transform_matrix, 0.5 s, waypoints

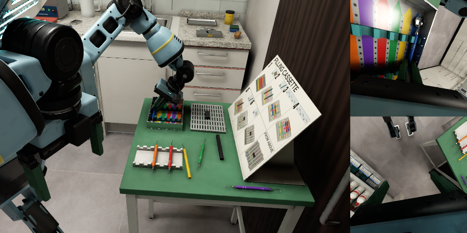R 365 9 294, 0 0 -100, 0 100 0, 110. L 158 610 23, -49 -23 -84, -76 -36 54, 9. Base. Camera 660 -203 629, -37 74 -56, 88 48 5
right matrix: -1.000 0.000 0.000 0.365 0.000 1.000 0.001 0.009 0.000 0.001 -1.000 0.294; gripper: 0.110
left matrix: 0.432 -0.759 -0.487 0.158 -0.902 -0.364 -0.233 0.610 0.000 0.540 -0.841 0.023; gripper: 0.009
base: 0.000 0.000 0.000

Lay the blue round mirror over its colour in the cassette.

right matrix: -1.000 0.000 0.000 0.365 0.000 1.000 0.000 0.009 0.000 0.000 -1.000 0.294
left matrix: 0.432 -0.759 -0.487 0.165 -0.902 -0.364 -0.233 0.613 -0.001 0.540 -0.842 0.037; gripper: 0.024
